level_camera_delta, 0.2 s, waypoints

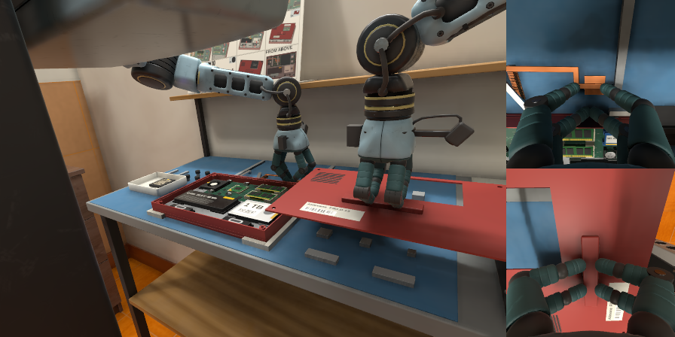R 174 196 368, 0 100 0, -57 0 -82, 9, tips 19 -13 108, 19 13 109, -19 13 109, -19 -13 109. L 78 246 664, 1 100 2, 82 1 -58, 27, tips 18 20 131, 19 -23 131, -19 -7 127, -19 5 126. Base. Camera 1073, -3 30 95, 99 11 0

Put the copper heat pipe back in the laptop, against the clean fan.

R500499500500500500491t500515487i500478478m500478475r500522477 L503501502500500500485t500486495i500523491m500507497r500494497 B500500500
